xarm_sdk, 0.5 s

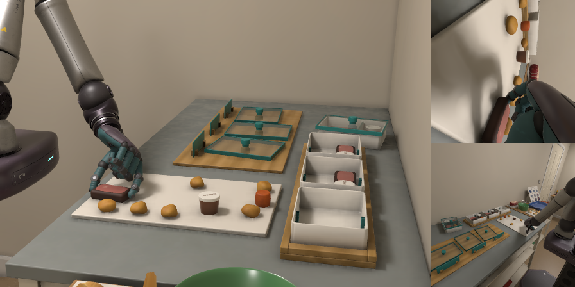R 345 -3 877, -9 -71 -70, 99 -12 0, 50, tips 14 2 125, 14 91 125, 7 44 72, -10 40 64, -21 39 57. Base. Camera 800 -1045 1322, -21 93 -30, 97 22 0
arm.set_servo_cartesian([345.1, -2.7, 876.5, 180.0, 45.5, 83.1])
arm.set_gripper_position(445)
arm.move_thumb(14.3, 1.9, 124.6)
arm.move_index(14.5, 90.6, 125.4)
arm.move_middle(6.6, 43.6, 71.5)
arm.move_ring(-9.6, 40.3, 63.7)
arm.move_little(-21.0, 39.2, 57.4)
base.move(0.0, 0.0, 0.0)

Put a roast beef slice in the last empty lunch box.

arm.set_servo_cartesian([347.7, -2.6, 903.2, 180.5, 45.4, 83.7])
arm.set_gripper_position(299)
arm.move_thumb(15.3, 7.3, 125.2)
arm.move_index(15.4, 85.0, 126.0)
arm.move_middle(6.5, 43.6, 69.1)
arm.move_ring(-9.6, 40.8, 61.3)
arm.move_little(-21.0, 40.2, 54.9)
base.move(0.0, 0.2, 0.0)
